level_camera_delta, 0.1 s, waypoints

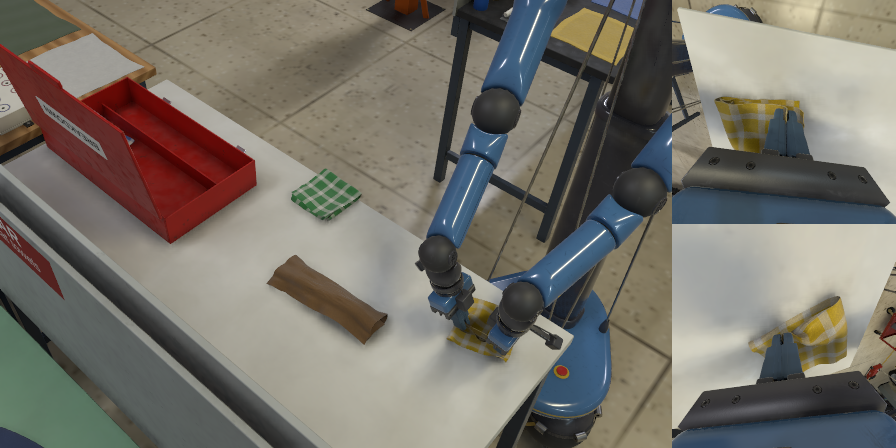R 311 1277 932, 35 93 -6, 66 -20 72, 3. L 392 1276 868, 6 97 22, -66 20 -72, 5. Base. Camera 1305, 2 72 69, 100 -3 0

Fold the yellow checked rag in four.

R496502495497500505502 L500504500495500504499 B500500500
